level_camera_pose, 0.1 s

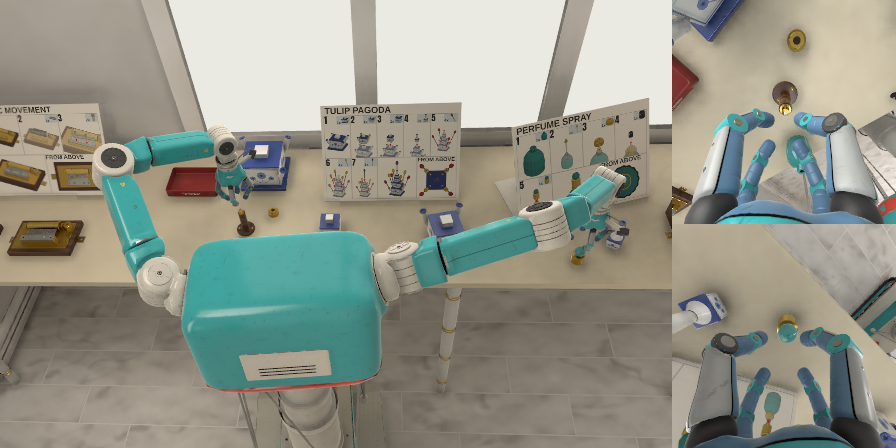R 585 1334 1047, -1 100 2, -99 -1 14, 51, tips 0 -32 123, 32 0 123, 0 32 123, -32 0 123. L -380 1282 1212, -1 100 -1, 100 1 4, 34, tips 0 24 123, 23 0 123, 0 -23 123, -23 0 123. Base. Camera 1431, -5 76 65, 100 7 0
R646834512499600502401499514051t500500500i500500500m500500500r500500500 L405821553499600499600501504034t500500500i500500500m500500500r500500500 B500500500

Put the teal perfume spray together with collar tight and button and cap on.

Ri501500500m500501500r499500500 L405822553499600499600501504026t500495500i496500500m500504500r504500500
